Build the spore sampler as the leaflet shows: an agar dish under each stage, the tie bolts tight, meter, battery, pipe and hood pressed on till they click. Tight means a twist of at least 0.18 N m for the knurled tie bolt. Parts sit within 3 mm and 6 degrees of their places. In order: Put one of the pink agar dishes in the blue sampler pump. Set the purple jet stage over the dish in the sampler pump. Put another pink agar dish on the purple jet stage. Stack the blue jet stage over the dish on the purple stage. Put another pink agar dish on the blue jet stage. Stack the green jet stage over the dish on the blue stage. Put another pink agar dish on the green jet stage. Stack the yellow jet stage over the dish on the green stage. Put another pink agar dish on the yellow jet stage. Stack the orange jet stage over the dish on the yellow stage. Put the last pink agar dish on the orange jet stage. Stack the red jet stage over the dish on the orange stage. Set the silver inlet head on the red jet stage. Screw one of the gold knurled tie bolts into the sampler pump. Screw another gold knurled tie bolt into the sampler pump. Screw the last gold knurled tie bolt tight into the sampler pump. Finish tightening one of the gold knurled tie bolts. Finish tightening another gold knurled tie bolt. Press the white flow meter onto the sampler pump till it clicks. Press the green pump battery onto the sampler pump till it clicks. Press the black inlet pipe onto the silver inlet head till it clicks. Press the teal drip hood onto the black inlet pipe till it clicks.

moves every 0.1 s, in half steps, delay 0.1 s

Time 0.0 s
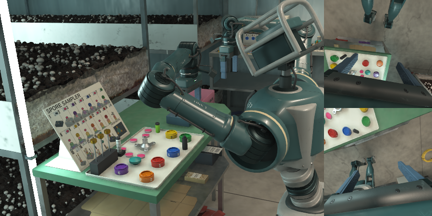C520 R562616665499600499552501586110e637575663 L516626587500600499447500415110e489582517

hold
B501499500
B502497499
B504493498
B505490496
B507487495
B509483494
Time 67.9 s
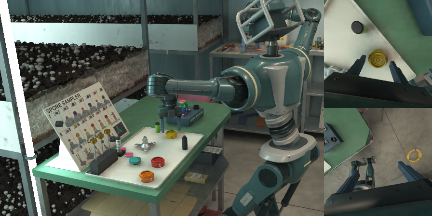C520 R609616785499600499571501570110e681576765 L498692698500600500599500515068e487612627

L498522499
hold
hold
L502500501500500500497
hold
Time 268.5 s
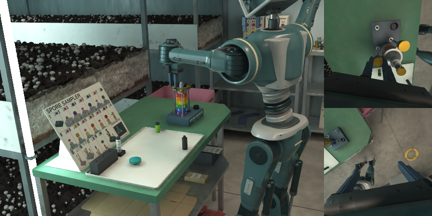C520 R609589785499600499571501570110e681548765 L505652752501600500559499420025e499591677

L500500500502610501500
L500500500500608500500
L500500500500610500500
L501500498500610500500
L501500498502594501500
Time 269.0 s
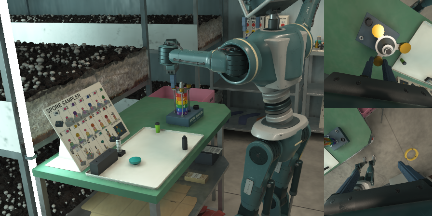C520 R609589785499600499571501570110e681548765 L505652752501600500467500406026e499592676

L500500500500566500500
L500500500500540500500
L500500500500526500500
L500500500500518500500
L500500500500514500500
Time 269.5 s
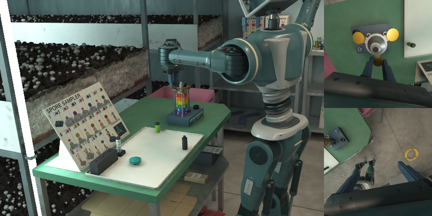C520 R609589785499600499571501570110e681548765 L505652752501600500424501435025e499593676

L500500500500510500500
hold
hold
L500500500500502500510
L500500500500502500507
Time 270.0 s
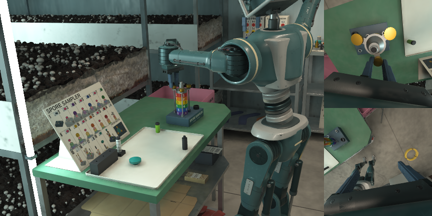C520 R609589785499600499571501570110e681548765 L505652752501600500420501440025e499593676

hold
hold
hold
hold
L500484497502496501500
L501472496502486501500
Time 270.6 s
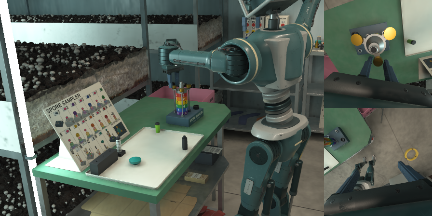C520 R609589785499600499571501570110e681548765 L505652752501600500419501441032e499593676

L504474495500460500500e499476494
L505484494500432500500e498484493
L503486492500416500500e496488492
L504484491501412498500
L506484489501410498500
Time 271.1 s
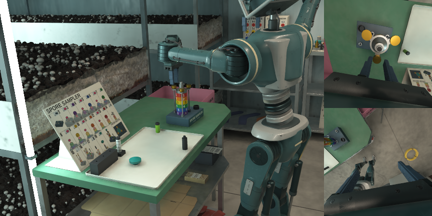C520 R609589785499600499571501570110e681548765 L505646750500600501452500412032e498589675

L507484490500410500500
L506486489500410500500
L506490489500410500500
L504494491500410500500
L507498490500410500500
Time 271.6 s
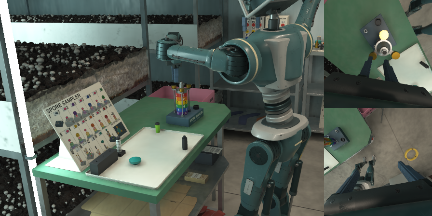C520 R609589785499600499571501570110e681548765 L507643747500600501531501405032e497586672

L507500490501410498500
L506500489501410498500e497486490
L506500489501410498500
L506498489500410500503
L507500490498410499500
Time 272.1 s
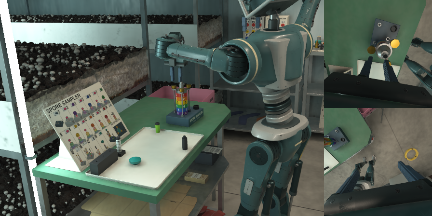C520 R609589785499600499571501570110e681548765 L508642745499600501591501458032e496583670

L504500491498410499500
L506500489500410500500
L506500489500410500500
L506500489501410498500
L507500490501410498500
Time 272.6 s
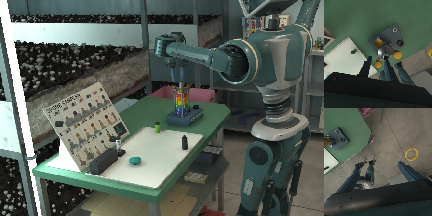C520 R609589785499600499571501570110e681548765 L510642742499600500593501538035e495582668

L507500490500410500500
L507500490500410500500e501486496
L506500489500410500500e500484493
L506500489500410500500e500484493
L506500489500410497500
